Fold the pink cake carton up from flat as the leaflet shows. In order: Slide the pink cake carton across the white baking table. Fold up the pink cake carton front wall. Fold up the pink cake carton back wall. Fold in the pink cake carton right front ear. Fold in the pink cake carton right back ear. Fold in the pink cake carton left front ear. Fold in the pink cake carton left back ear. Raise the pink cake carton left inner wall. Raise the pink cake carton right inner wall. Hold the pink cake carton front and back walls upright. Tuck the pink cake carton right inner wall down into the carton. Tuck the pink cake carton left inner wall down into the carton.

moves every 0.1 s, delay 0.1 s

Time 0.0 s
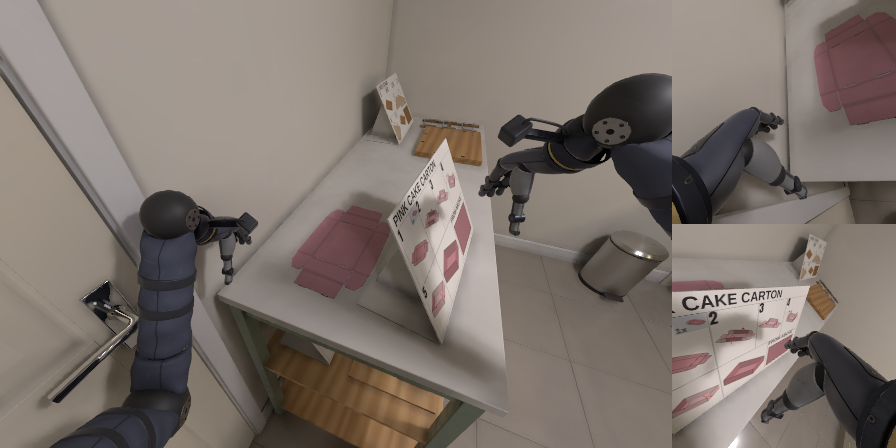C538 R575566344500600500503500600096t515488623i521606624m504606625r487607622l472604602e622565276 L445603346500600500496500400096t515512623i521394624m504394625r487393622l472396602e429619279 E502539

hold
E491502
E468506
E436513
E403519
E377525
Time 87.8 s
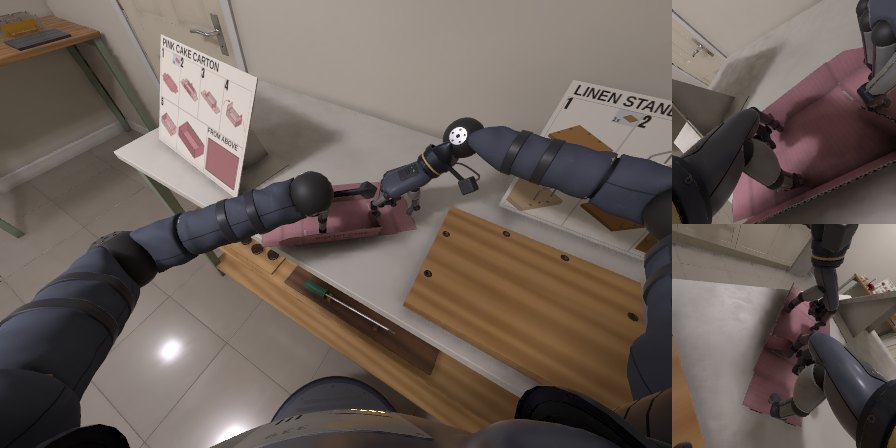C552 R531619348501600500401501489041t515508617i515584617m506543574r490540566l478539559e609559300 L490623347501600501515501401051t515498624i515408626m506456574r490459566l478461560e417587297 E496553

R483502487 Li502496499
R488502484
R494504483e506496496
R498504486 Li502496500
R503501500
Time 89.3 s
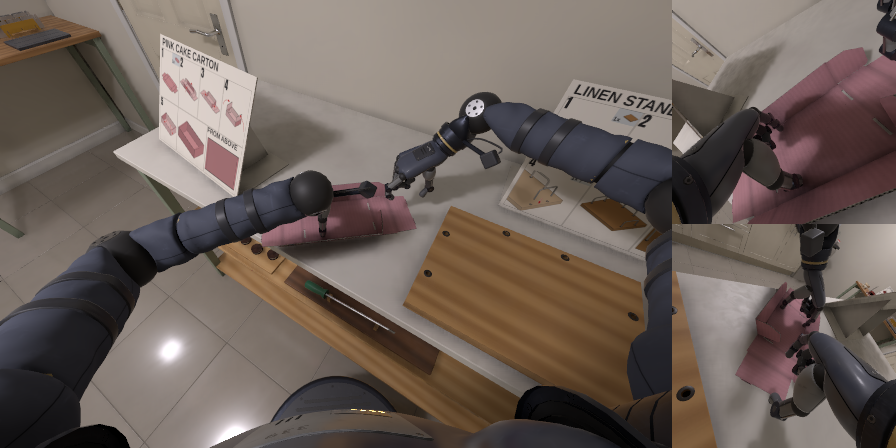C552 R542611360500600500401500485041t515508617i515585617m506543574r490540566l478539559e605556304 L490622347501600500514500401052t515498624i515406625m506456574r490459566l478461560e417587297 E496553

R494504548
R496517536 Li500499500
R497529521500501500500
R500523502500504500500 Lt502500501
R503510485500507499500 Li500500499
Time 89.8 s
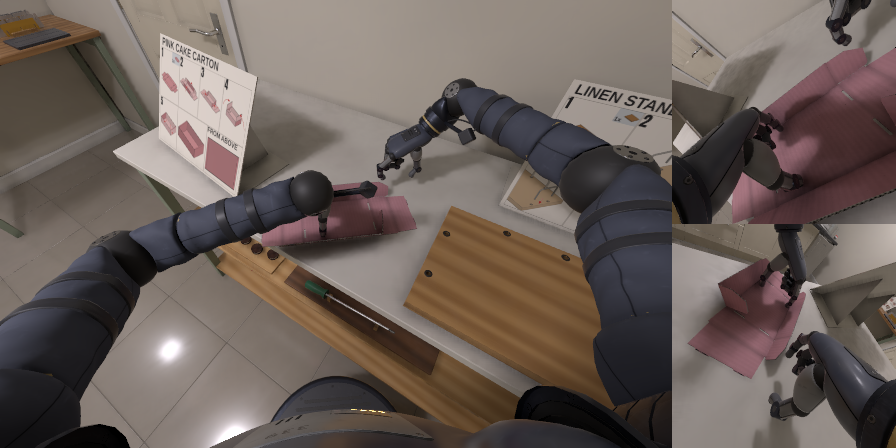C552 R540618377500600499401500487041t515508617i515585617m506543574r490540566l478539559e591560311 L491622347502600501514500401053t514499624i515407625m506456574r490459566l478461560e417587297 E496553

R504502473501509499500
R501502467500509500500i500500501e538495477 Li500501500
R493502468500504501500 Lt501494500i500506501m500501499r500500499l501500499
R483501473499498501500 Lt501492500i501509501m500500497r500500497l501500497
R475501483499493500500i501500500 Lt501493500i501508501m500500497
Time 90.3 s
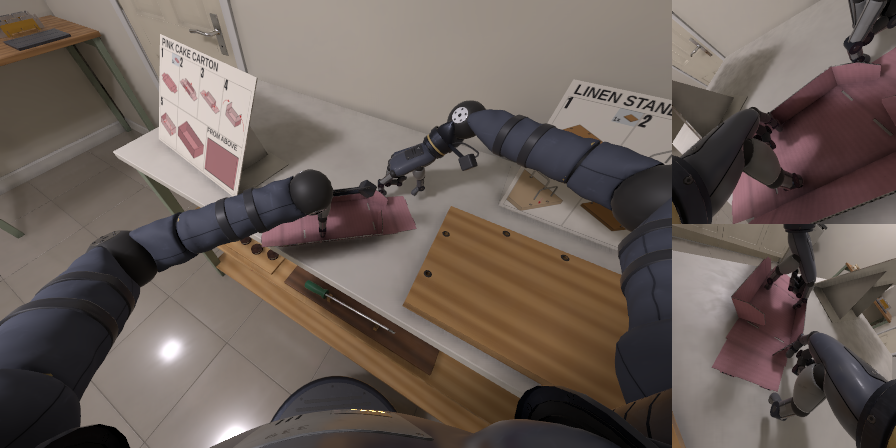C552 R539619361500600500400500498041t515508617i514585618m506543574r490540566l478539559e606559302 L490623348502600500514500401052t514499625i515407625m506456573r490459565l479461559e417587297 E496553

R471502492499491500500 Lt501494500i501506501m500500497r500500497l500500497
R470502500500492500500 Lt501495501i500505501m500500497r500500497
R473501507500495500500e479500514 Lt501496501i500504501r500499498
R478501513e478499514 Lt501497501i500503501m500500499r500499500
R484502517500499500500e479499513 Lm500500501r500500501l500500501
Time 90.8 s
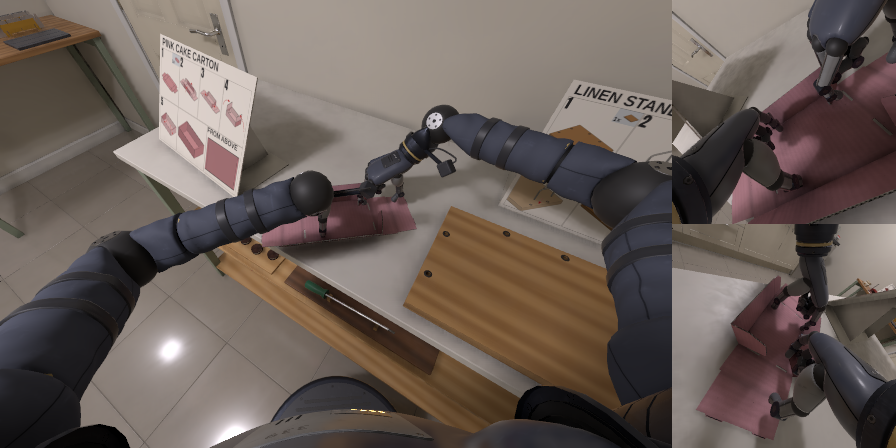C552 R524619359500600500401500486041t515508617i515585618m506543574r490540566l478539559e597560308 L491623347502600500514500401052t514499624i515407625m506456569r490459561l479460556e417587297 E496553

R489504519 Lt501498500m500500502r500500502
R494504517 Lt501496500i501505500
R501501505 Lt501494501i501507501m500500499r500500499
R510499492i499500500 Lt501494501i501506501l500499499
R524499486 Lt501495501i501504501
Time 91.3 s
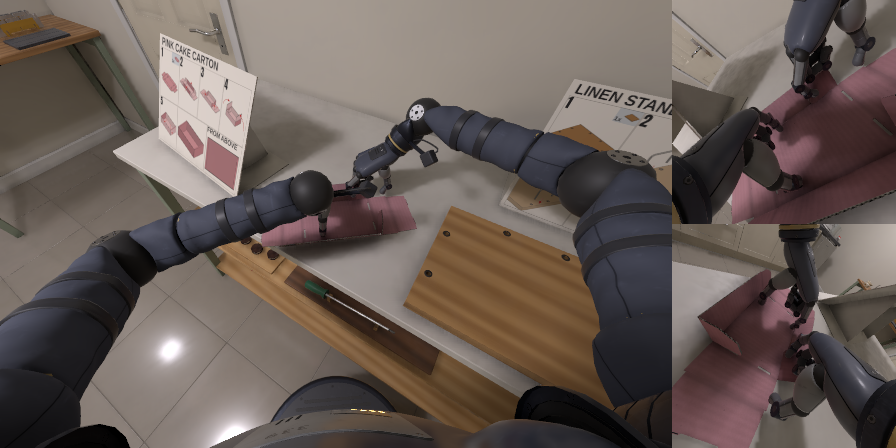C552 R521619364500600500401500485041t515508617i516585618m506543574r490540566l478539559e592560311 L491622347502600501514500401053t514500624i515408625m506456570r490459563l478460557e417587297 E496553

R534500488 Lt501496500i500503500
R535500497 Lm500500501l501500500
R529500504499500500500
R517501505 Lt501497501r500500501
Li501503501m500500501l500501501
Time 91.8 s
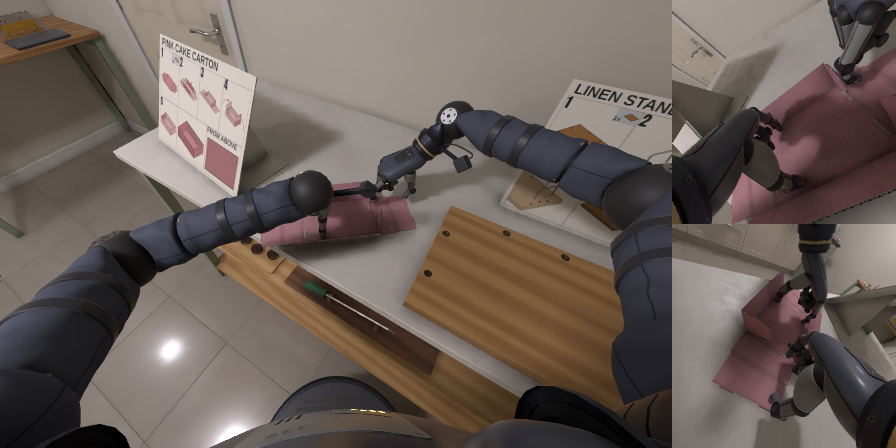C552 R537618360500600500401500486041t515508617i515585618m506543574r490540566l478539559e604560304 L491622347501600500514500401053t514499624i514407625m506456570r490459561l479460556e417587297 E496553

Lt501498501
Lm500500501r500500501l500501501
Li500502500m500500502r500500502l500500501
hold
R500502503 Ll500500501
R500502504
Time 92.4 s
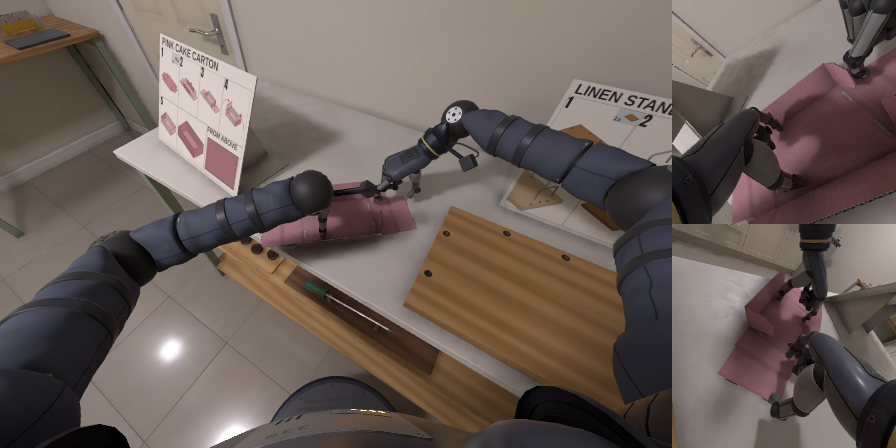C552 R537618361500600500401500485041t515508617i515585618m506543574r490540566l478539559e604560304 L491622347502600500514500401053t514499624i515407625m506456572r491459564l478461558e417587297 E496553

R499502504
Lt501499500
Lm500500501
Ll501500501
R500497501t500498504i500504506e502494499 L498514498r500500501
R501480500500502500500t497494507i501505507e505486499 L498506498t501499501i501500501
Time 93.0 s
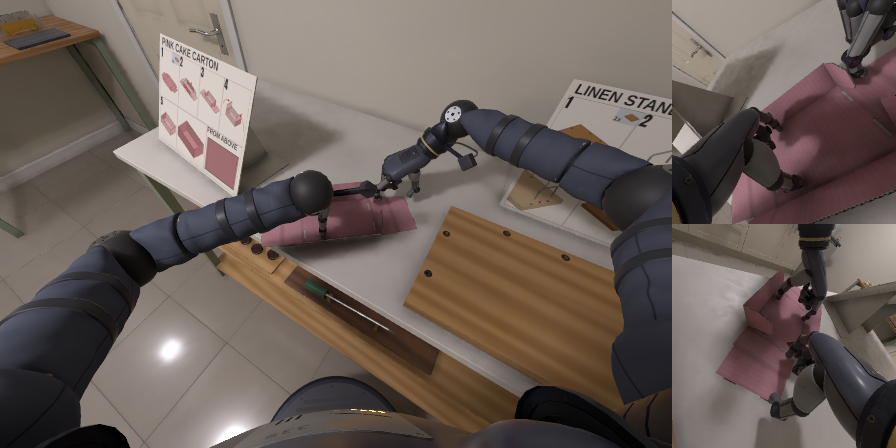C552 R537618361500600500401500485041t515508617i515585618m506543574r490540566l478539559e603560304 L491622347502600500514500401053t514499624i515407625m506456573r491459564l479461558e417587297 E496553

R501466499500505500500t501495506i501503505 L498496498499501502500t501501501i501499501m500500501l500500501
R496472496500510500500t501497503i501503502 L496485499500508501500t500503500i500499500r500500501e491488503
R490486493500515500500t504498501i500502501 L495474499500515500500t500502500
R487495492500517500500 L493473498500518500500
R487499493500518500500t499499500 L492477496500518500500
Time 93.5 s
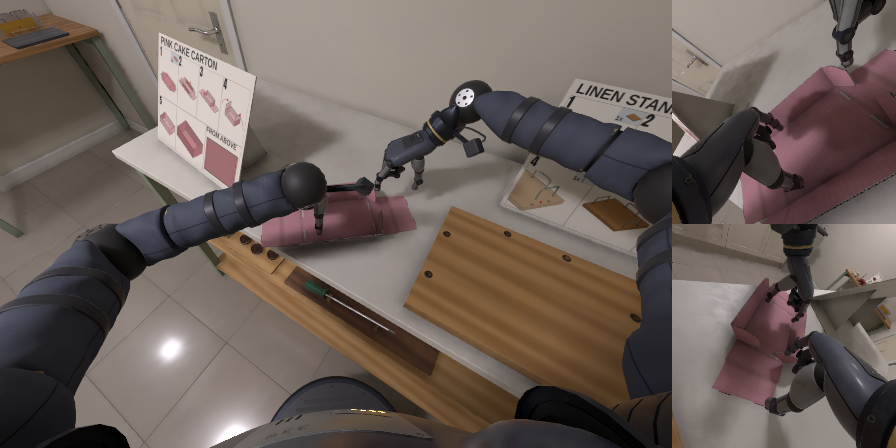C553 R535607359500600500400500500051t516502624i515592626m506543574r490540566l478539559e608553300 L489616346500600499503499400055t515501625i515406625m506456574r491459566l479461559e413582297 E496553

R487500493500518500500t498500500 L491485494500518500500
R487500493500518501500e505492496 L489492491500518500500
R486499493500518501500e504489497 L488497488500518500500
R486500492500518500500 L487500486500518499500
R487500492500518500500 L487502486500518499500
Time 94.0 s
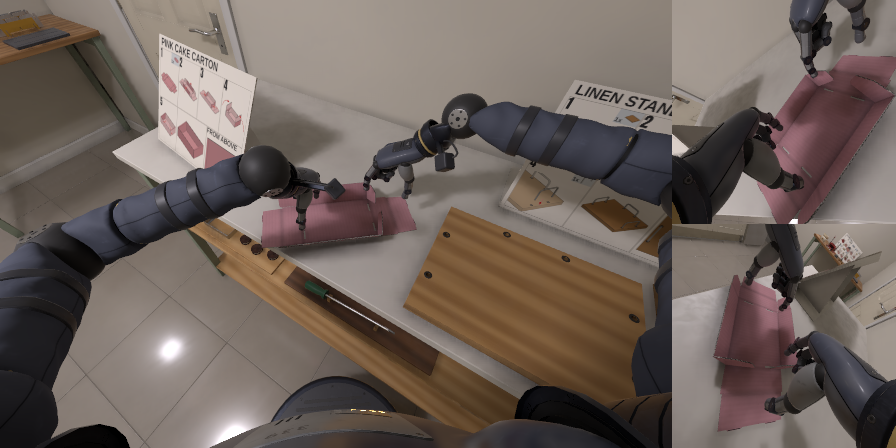C553 R528607355500600500405500533052t515501624i515592626m506543574r490540566l478539559e611550298 L484609342499600500469500405055t515501625i515405625m506456574r491459566l479461560e401578293 E496553

R487499494500518500500 L487501487500518500500
R488500494500518500500 L487501487500518500500
R488501495500518500500 L487501487499518500500
R489502496500518500500 L487501486499518500500
R490502497500518500500 L487501486500518500500
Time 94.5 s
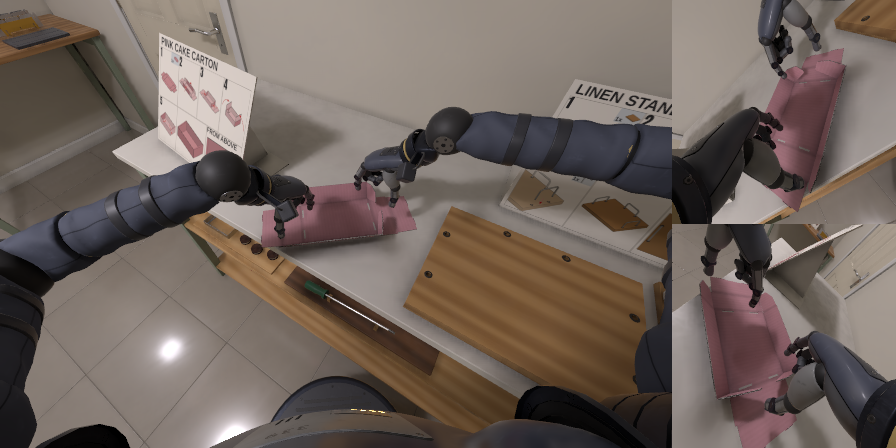C553 R521607351500600500424500565051t515501624i515592626m506543574r490540566l478539559e609546300 L476610334500600500436500423055t515501625i515405625m506456574r491459566l479461560e387575282 E496553

R491503498500518500500 L487501487500519500500
R491503498500518500500e489499508 L488501487500519500500e485491487
R491503498500518500500 L488501487500518500500
R491503499500518500500 L487501486499518500500
R491503499500519500500 L487501486499518500500
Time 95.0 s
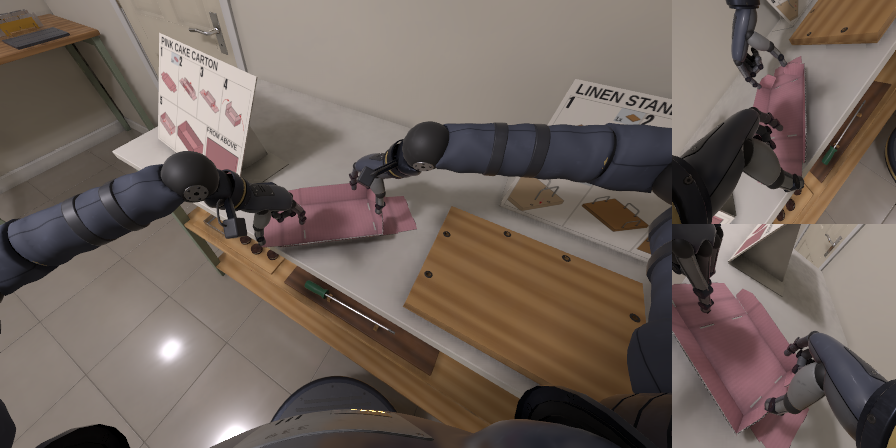C553 R516608350500600500449500586051t515501624i515592626m506543574r490540566l478539559e604546304 L470610327499600500414500449055t515501625i515405625m506456574r491459566l479461560e380571275 E496553

R491504499500519500500 L487501487500518500500
R492507498500518500500 L487501487500518500500
R493509498500517500500 L488501487499517500500
R495509499500513500500 L490501490499514500500
R497507500500509500500e489501506 L493501494500510500500
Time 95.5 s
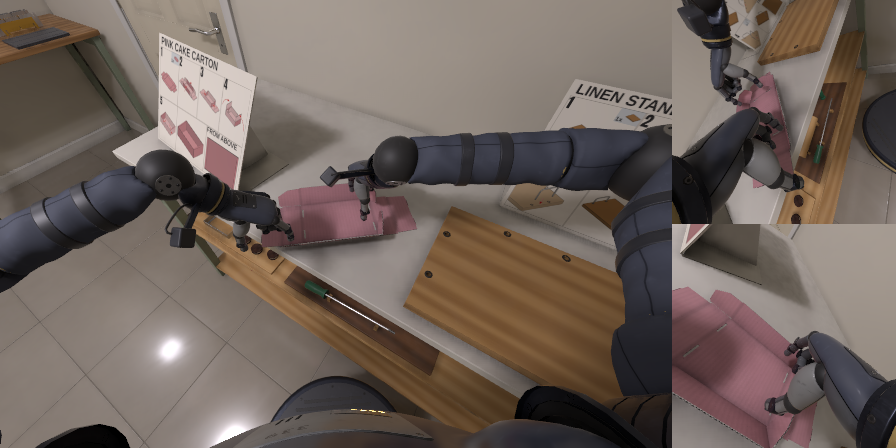C553 R512611350500600500480500598051t515501624i515592626m506543574r490540566l478539559e595550309 L463610319500600500402500479055t515501625i515405625m506456574r491459566l479461560e376570270 E496553

L497500497
hold
hold
hold
hold
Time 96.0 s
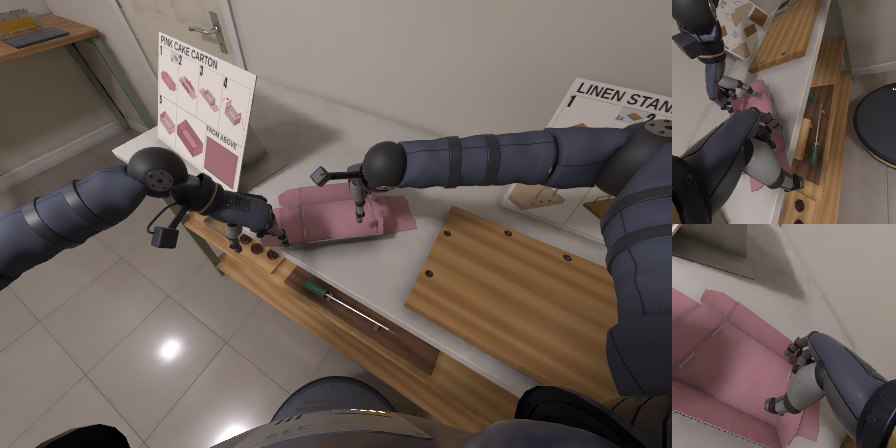C553 R511612350500600500485500599051t515501624i515592626m506543574r490540566l478539559e594549310 L462610318500600500401500485055t515501625i515405625m506456574r491459566l479461560e375569270 E496553

hold
R500500499
R501500498
R501500498
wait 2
R499517500 L500506500t500498500i500505500
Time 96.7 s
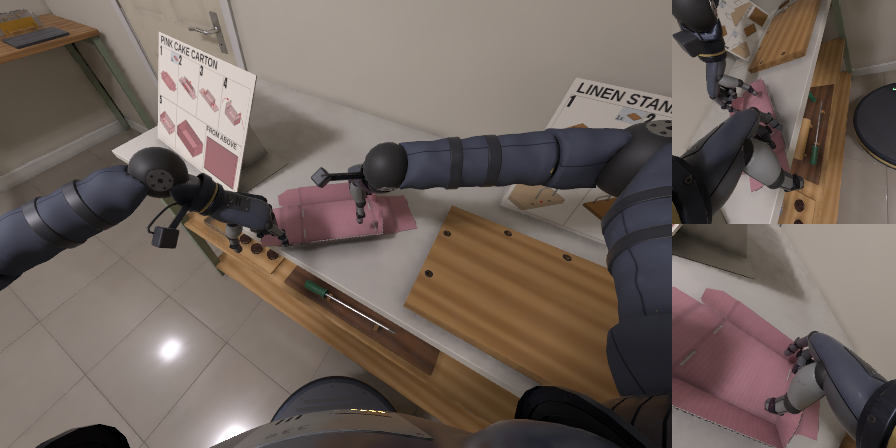C553 R512612349500600500485500599051t515501624i515592626m506543574r490540566l478539559e594549310 L462610318500600500401500485055t515501625i515405625m506456574r491459566l479461560e375569270 E496553

R499532501 L500511500t500494498i500507497
R499530501 L500513501t500491492i500507495e501501499
R500519501 L500512501t500496496i500504493
R500513500 L500513500t500497496i500501498
R501516498499500499500 L500513502t500494500i500507498m500500499r499500499l500500499
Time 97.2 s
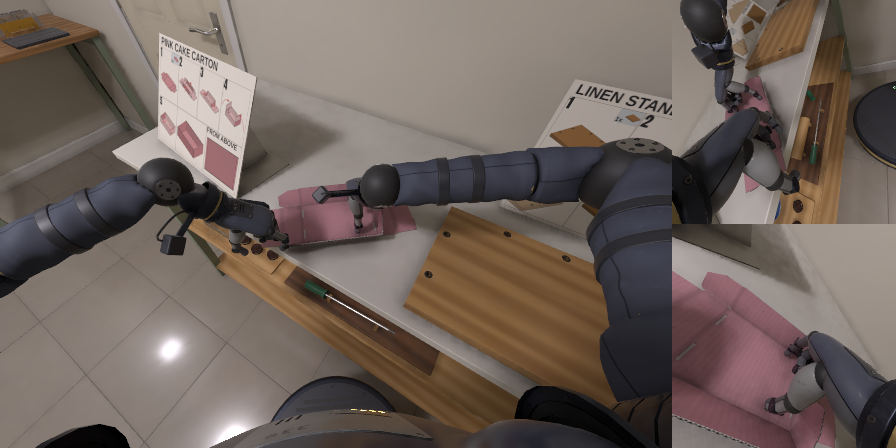C552 R511622350499600501485499599051t515501624i515591626m506543574r490540566l478539559e593556311 L462616319500600500401500485043t515493620i515415619m506456574r491459566l479461560e376572269 E496553

L499508512499496499500t500499498i500500499m500500501r499500500l500501500
L498503520499492500500t498501498l500500501
R502516499i501501500 L498501526500491500500t500502498m500500501l500500501
Rt502500501 L500503531500492501500
L508505533499496501500i499496501
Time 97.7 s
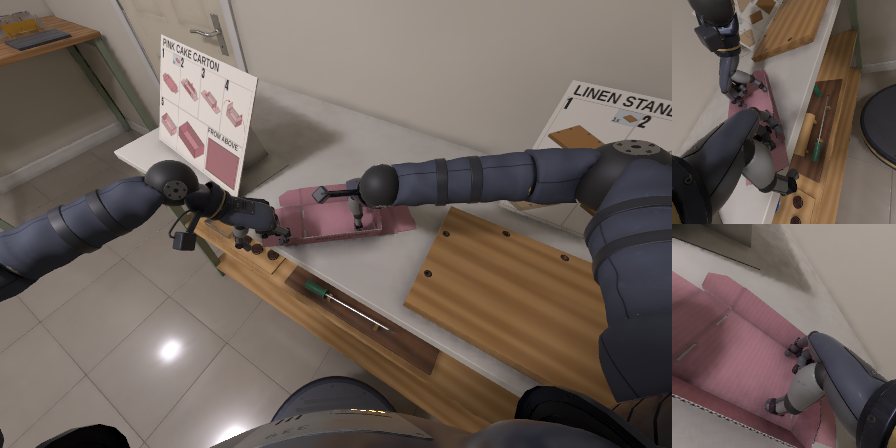C552 R511623351499600501485499599051t514501624i514592626m506543574r490540566l478539559e593556312 L461618326501600501403501477039t514491617i516417618m506456575r490459566l478461560e377573272 E496553

Ri502501500 L517501533500501501500i499498500
Rt502501500 L524500526500506501500
Rt502501500i502503499 L528500518500508500500
L528500509500507500500
Ri502503500 L526501501500505500500
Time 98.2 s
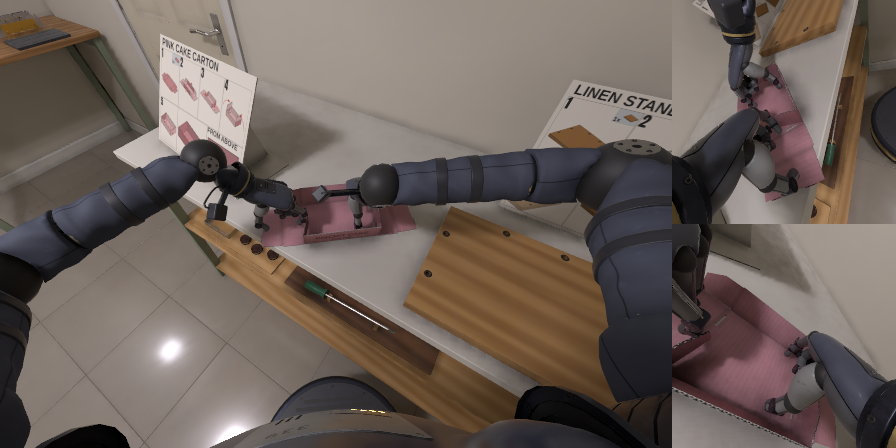C552 R511622351499600500485500599052t515500624i515592625m506543574r490540566l478539559e593556311 L472619339500600500402500482041t515491617i514414618m506456575r490459566l478461560e391576286 E496553

Rt502502500 L521502493500503500500e508499508
L516502487i501501500
L511503485
Rt502502501 L506504487
L498501500
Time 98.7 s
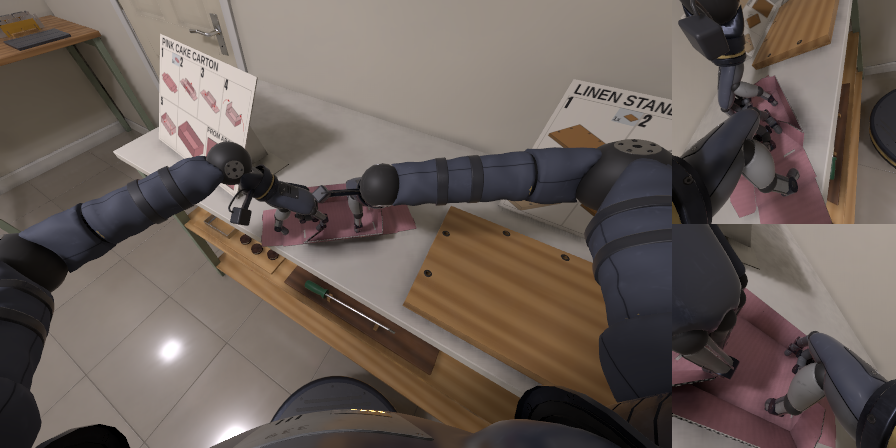C552 R511622351499600501485499599052t515501624i515592625m506543574r490540566l478539559e593556311 L481619334500600500401500486041t515491617i515414618m506456575r490459566l478461560e393576288 E496553

L489498513
L476498518
L466500516
Rt502502501 L465500508
L469498502
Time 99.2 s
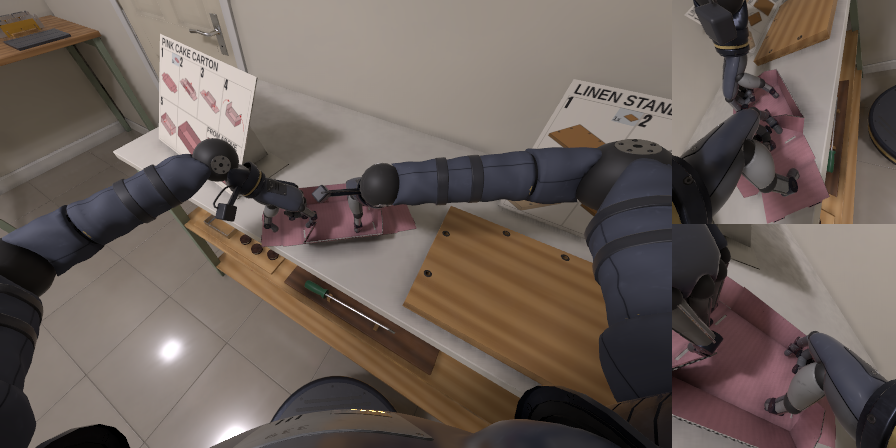C552 R511622351499600500485500599052t515501624i515592625m506543574r490540566l478539559e593556311 L472618337500600500401500486041t515491617i515415618m506456575r490459566l478461560e389575285 E496553

L474487507500499500500
L478478517500497500500
L484482526499492500500
Ri501503500 L491492531499487500500
L495499532499485501500e506494509
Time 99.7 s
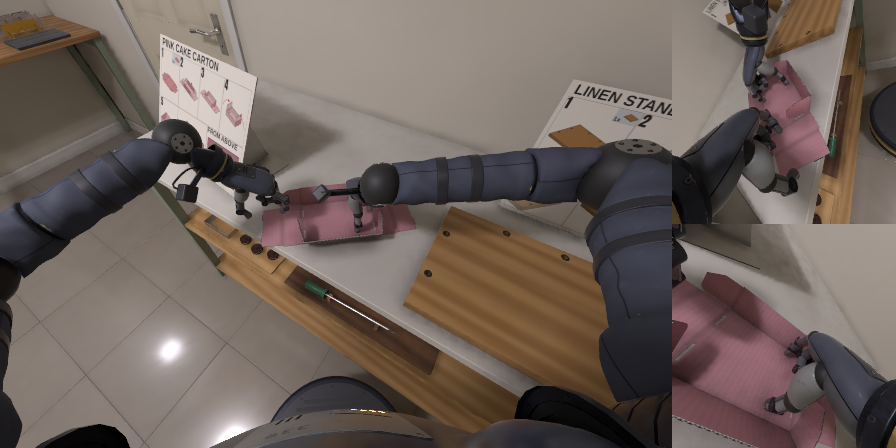C552 R511622351499600500486500599051t515501625i515592625m506543574r490540566l478539559e593555311 L459611343501600500402501480041t515491617i515415618m506456575r490459566l478461560e384571282 E496553

L496501532500484501500
L496502531500484500500
L496505529500485500500
L497517523500488500500
Rt503502500 L499528513501493500500
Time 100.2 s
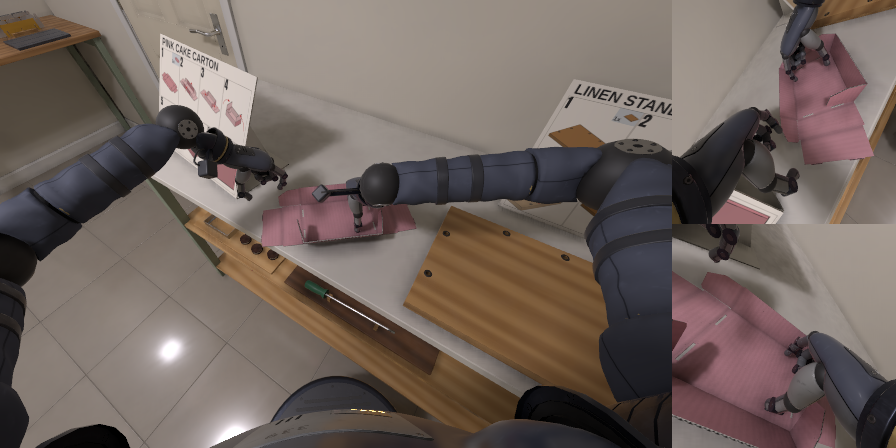C552 R511622351499600500485500599051t515501625i515592625m506543574r490540566l478539559e593555311 L456611359500600499412500453041t515491617i515415618m506456575r490459566l478461560e388570286 E496553

L499523499500500500500
L501510487500506500500
L503502480501511500500
L507502477500514500500
L514503479499517500500
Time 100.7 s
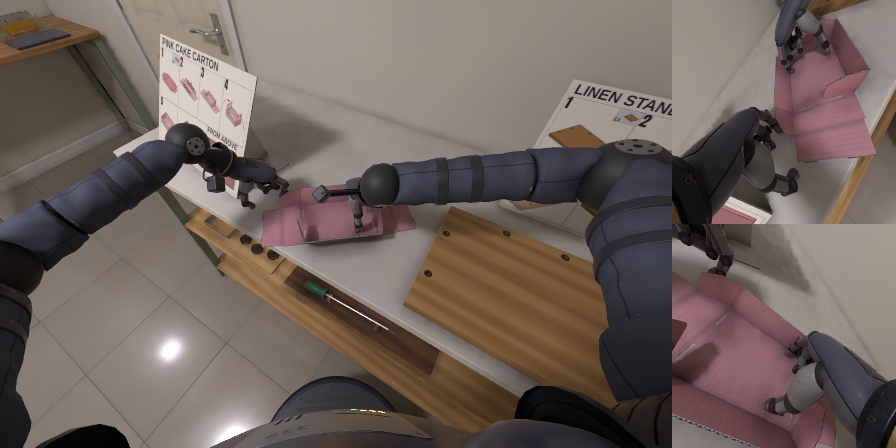C552 R511622351499600500485500599052t515501624i515592625m506543574r490540566l478539559e593556311 L457618356500600501411501455041t515491617i515415618m506456575r490459566l478461560e387573284 E496553

L522502485499517500500e508500508
L528501493499515501500e515500514
L531501501499511501500e520500518
L529502508499508500500
L524502514500505500500
